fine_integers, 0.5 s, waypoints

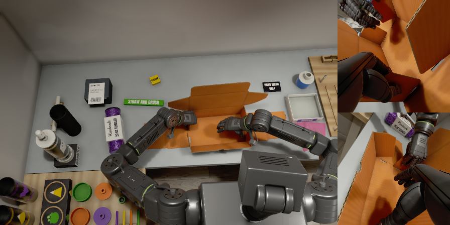R 416 -40 880, 0 -2 -100, 34 94 -2, 81, tips 12 -11 103, 18 89 104, 3 89 105, -11 91 102, -23 87 86. L 497 132 831, 28 1 -96, -5 100 0, 0, tips 12 -32 103, 18 -42 105, 3 -42 104, -10 -41 102, -23 -41 92. Base. Camera -39 188 2113, 42 3 -91, -4 -100 -5
41576,-4043,88044,5392,30890,-264,8060,1224,-1053,10278,1774,8905,10419,309,8943,10543,-1082,9068,10198,-2304,8669,8639,49673,13165,83113,-654,28549,43,0,1160,-3209,10348,1826,-4172,10539,279,-4181,10407,-1030,-4120,10199,-2316,-4129,9160,0,0,0

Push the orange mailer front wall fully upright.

30617,-2306,90103,5270,30733,1737,8060,1222,-1051,10279,1778,8922,10464,315,8913,10538,-1082,9052,10203,-2332,8778,8566,49807,13267,82442,-684,28641,50,0,1716,-6091,8861,1507,-2266,9632,369,-3588,10117,-969,-3784,10064,-2409,-4029,9158,4,2,4
